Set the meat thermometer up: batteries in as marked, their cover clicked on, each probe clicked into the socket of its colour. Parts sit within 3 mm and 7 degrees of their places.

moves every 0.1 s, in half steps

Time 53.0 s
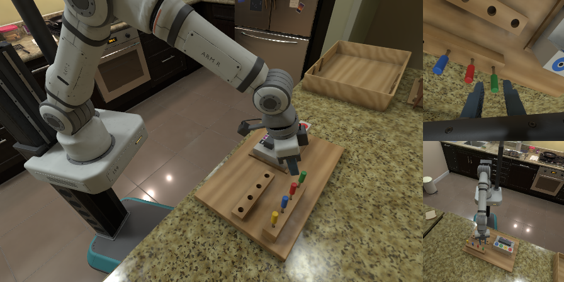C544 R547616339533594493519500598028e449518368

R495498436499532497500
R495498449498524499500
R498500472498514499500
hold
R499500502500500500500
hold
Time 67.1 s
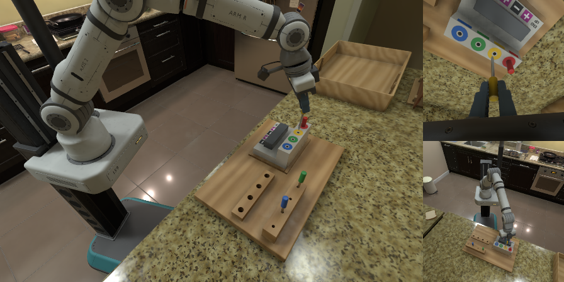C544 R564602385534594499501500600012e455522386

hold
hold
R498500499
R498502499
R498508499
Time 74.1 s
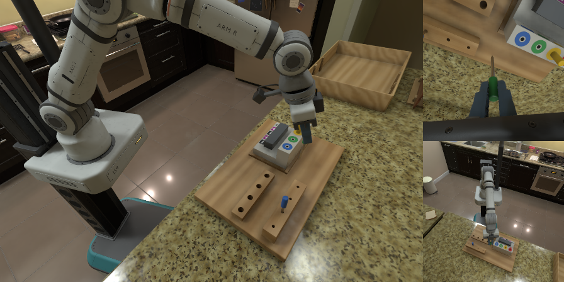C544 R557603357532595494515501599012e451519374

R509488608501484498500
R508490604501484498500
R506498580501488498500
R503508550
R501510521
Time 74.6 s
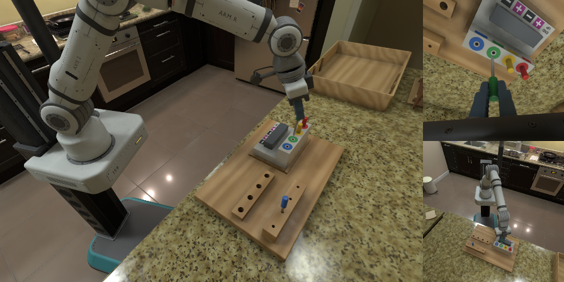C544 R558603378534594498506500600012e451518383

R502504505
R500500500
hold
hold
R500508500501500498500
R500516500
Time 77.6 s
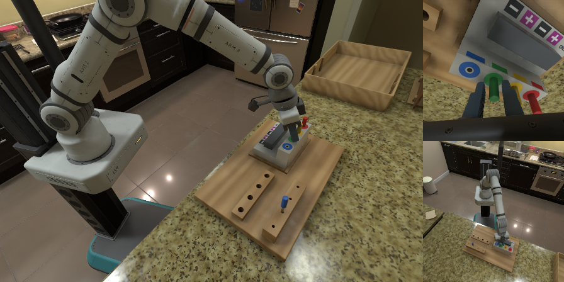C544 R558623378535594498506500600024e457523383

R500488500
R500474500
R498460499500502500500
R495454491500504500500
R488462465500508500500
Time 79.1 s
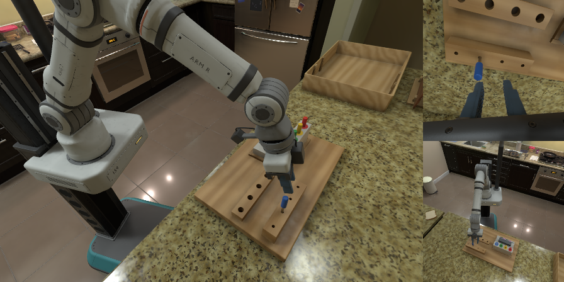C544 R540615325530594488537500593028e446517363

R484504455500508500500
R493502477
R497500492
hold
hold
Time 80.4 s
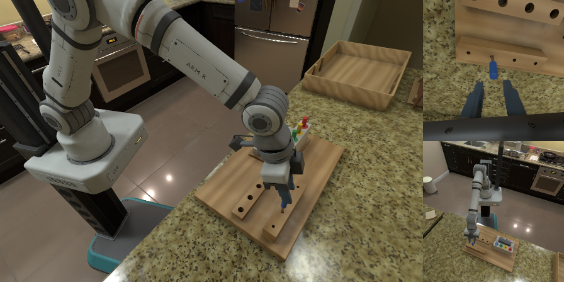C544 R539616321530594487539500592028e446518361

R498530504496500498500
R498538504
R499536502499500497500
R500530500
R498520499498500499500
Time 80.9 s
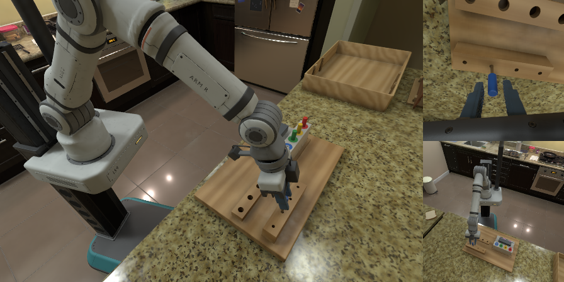C544 R539625322532594486539501592028e448520360

R498510499
R500502500
hold
R500498500500500500472
hold
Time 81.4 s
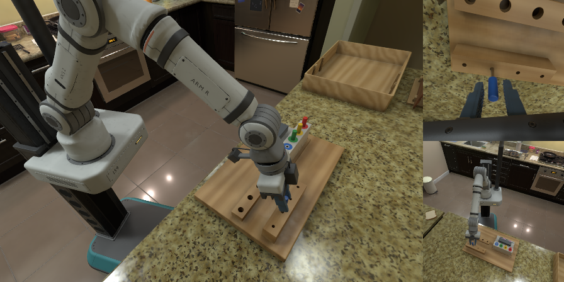C544 R539626322532594485539502592027e448520360

hold
hold
hold
hold
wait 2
R500480500
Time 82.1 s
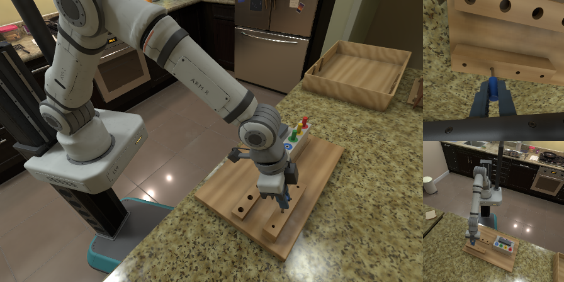C544 R539626322532594485539502592012e448520360

R499458502
R498430504500498500500
R499414511502494501500
R510420540502488501500
R521440572502484501500
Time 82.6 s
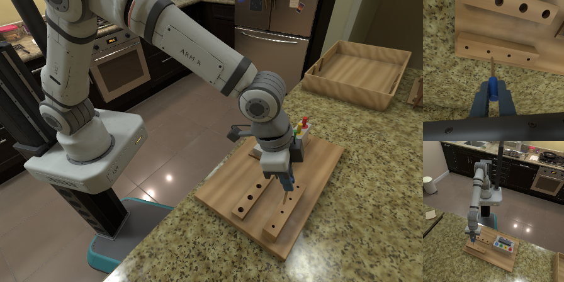C544 R539608325532594487535501594012e442514364

R528464595501482503500
R530480605502482501500
R531488608502482501500
R532490610502482501500
R531492608502482501500
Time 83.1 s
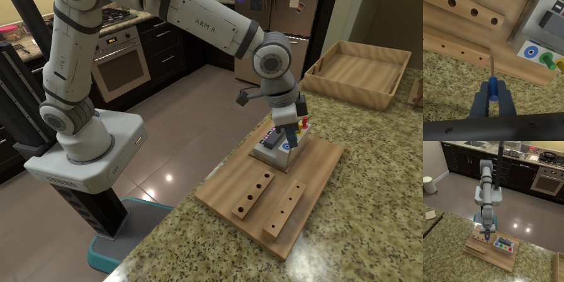C544 R547602353532594493519501598012e444513374

R529494598502484501500
R521502572502490501500
R514510546502494501500
R506508520
R501502507
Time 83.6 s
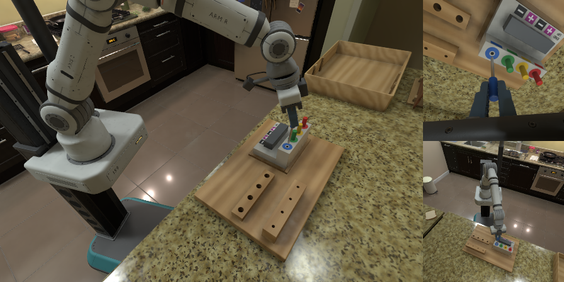C544 R552603370532595497510500599012e447515380

hold
hold
R498508499
R499518497501500498500
R499526497
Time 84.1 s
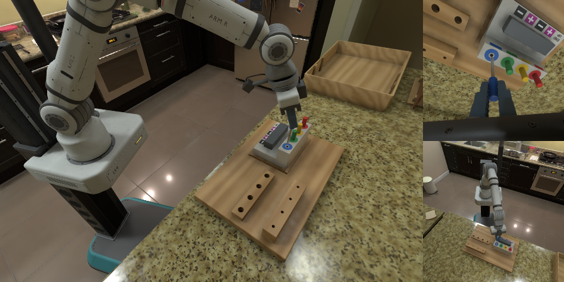C544 R552605370533595497510499599012e447515380

R500530500
R499542502
R500552500
R500554500
R500552500
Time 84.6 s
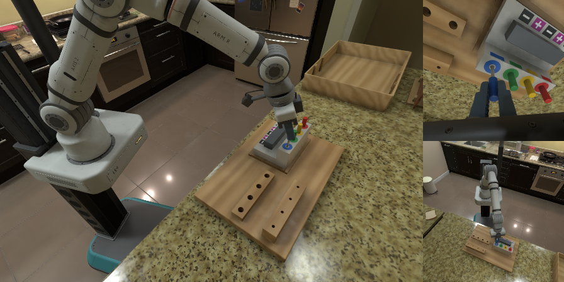C544 R552616370533594497510499599012e451518380

R500548500
R500540500
R500536500
R500534500
R500530500
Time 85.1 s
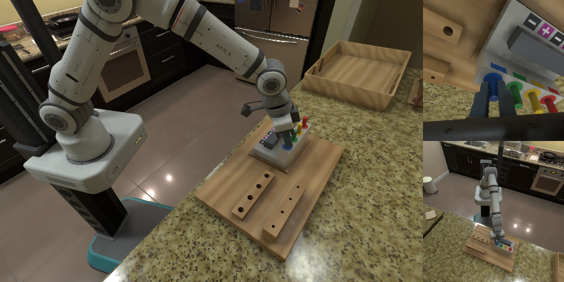C544 R552623370534594497510499599012e454521380

hold
hold
R500516500
R500504500501500503512
R500500500
hold
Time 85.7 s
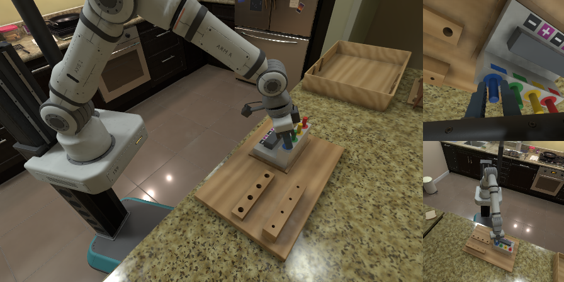C544 R552623370533594498510499599024e454521379

hold
hold
hold
R500486500
R500472500
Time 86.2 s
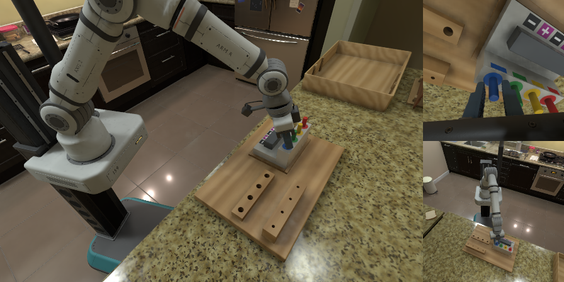C544 R552622370533595498510499599024e453520380

R497458501
R493448501500500500536
R476440504
R454438505
R438448506
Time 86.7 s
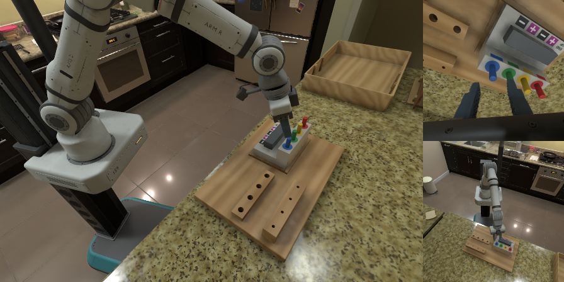C544 R547608371533594498510499599044e444513381

R433462506
R446476506499500502500
R464484505
R483492503
hold
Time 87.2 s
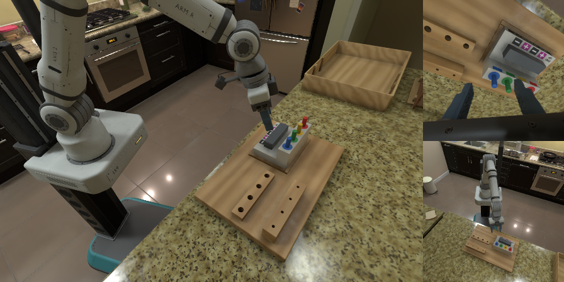C544 R535602372533594497510499599060e433506382

hold
R500502500
hold
hold
hold
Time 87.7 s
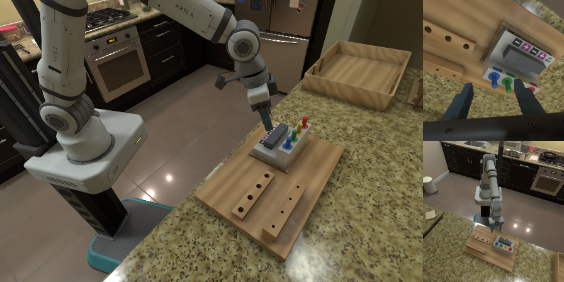C544 R535602372532595497510499599060e433506382

hold
hold
hold
hold
hold
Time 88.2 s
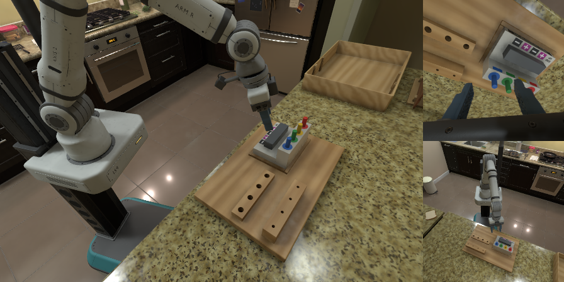C544 R535602372532595497510499599060e433506382

done
